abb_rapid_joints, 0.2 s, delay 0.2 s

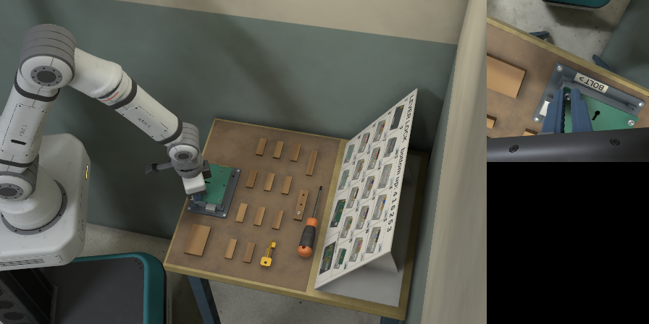R joints 0 24 129 0 28 168, 460 4 51, 0 0 -100, -21 98 0, 7. Torso joints 516. Base. Camera 645 -918 1544, -4 56 -83, 100 -6 -8
MoveAbsJ [-0.5,23.8,128.7,0.4,27.5,168.2], vmax, fine, tool0;
g_MoveTo 7.3;
Set_torso [516.3];
Set_base [0.0,0.0,0.0];

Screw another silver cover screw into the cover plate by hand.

MoveAbsJ [-0.5,23.9,128.6,0.1,27.7,165.1], vmax, fine, tool0;
g_MoveTo 22.3;
